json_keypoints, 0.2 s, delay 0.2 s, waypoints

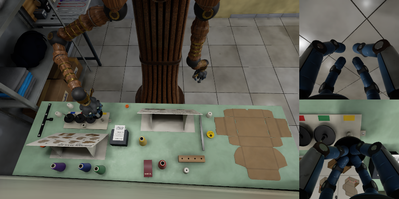R 486 -451 922, 0 0 -100, 70 71 0, 12, tips 0 -15 177, 16 -1 177, 1 16 177, -15 1 176. L -177 441 426, 0 0 -100, 0 -100 0, 30, tips 0 24 178, 25 0 179, 0 -25 179, -25 0 179. Base. Camera 908 17 1975, -46 -7 -89, -6 100 -5
{"right": {"points": [486.5, -450.8, 1042.4, 474.9, -462.1, 922.4, 497.5, -439.1, 922.4], "thumb": [0.0, -15.4, 176.7], "index": [16.4, -1.3, 176.9], "middle": [1.0, 16.5, 177.2], "ring": [-15.2, 1.0, 176.4]}, "left": {"points": [-177.2, 441.1, 545.6, -177.4, 416.3, 425.6, -177.4, 465.8, 425.6], "thumb": [0.0, 24.4, 178.4], "index": [24.6, -0.1, 178.7], "middle": [0.0, -24.7, 178.8], "ring": [-24.5, -0.1, 178.7]}, "base": [0.0, 0.0, 0.000]}

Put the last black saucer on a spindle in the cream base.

{"right": {"points": [486.9, -451.3, 1036.7, 479.5, -457.9, 916.7, 493.5, -443.6, 916.7], "thumb": [-1.0, 4.6, 163.7], "index": [-13.6, -0.3, 155.9], "middle": [2.7, -14.5, 155.1], "ring": [13.8, 0.0, 155.4]}, "left": {"points": [-177.3, 442.0, 545.3, -177.4, 416.8, 425.4, -177.4, 466.9, 425.3], "thumb": [0.0, 25.3, 178.3], "index": [24.6, 0.0, 178.7], "ring": [-24.6, -0.1, 178.7]}, "base": [-0.3, -0.7, 0.000]}
